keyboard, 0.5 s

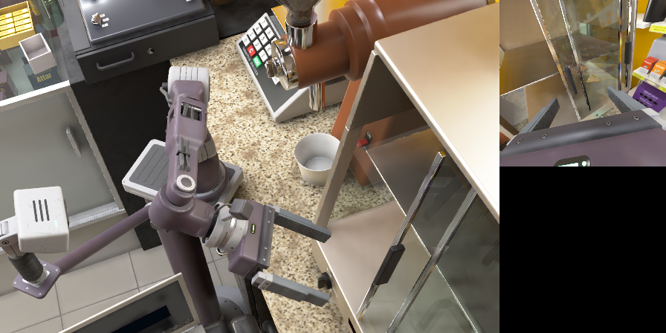R 19 923 520, 85 51 -14, -10 -10 -99, 110. Camera 1286, -8 78 62, 99 10 0

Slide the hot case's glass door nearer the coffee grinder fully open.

esc
